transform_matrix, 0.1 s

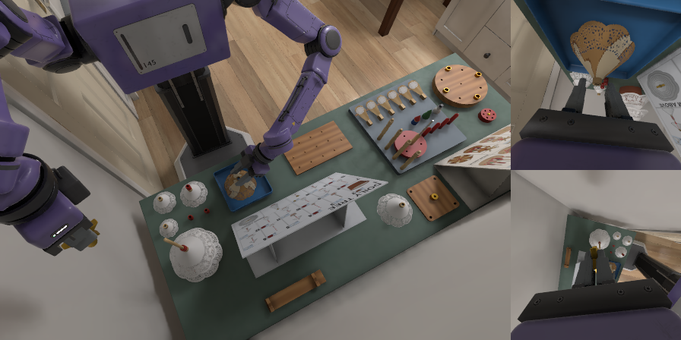R 601 -205 588, 9 -17 -98, -88 -47 0, 10. L 403 49 83, 0 -71 -71, 100 0 0, 36. Camera 768 14 973, -38 10 -92, 39 92 -6
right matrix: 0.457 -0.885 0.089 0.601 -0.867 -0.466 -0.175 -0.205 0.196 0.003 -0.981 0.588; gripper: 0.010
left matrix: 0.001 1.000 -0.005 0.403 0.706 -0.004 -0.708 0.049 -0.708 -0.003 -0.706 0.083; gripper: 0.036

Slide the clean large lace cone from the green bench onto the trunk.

right matrix: 0.457 -0.885 0.089 0.601 -0.868 -0.466 -0.175 -0.205 0.196 0.003 -0.981 0.588; gripper: 0.000
left matrix: -0.024 1.000 0.020 0.405 0.706 0.031 -0.708 0.077 -0.708 -0.003 -0.706 0.107
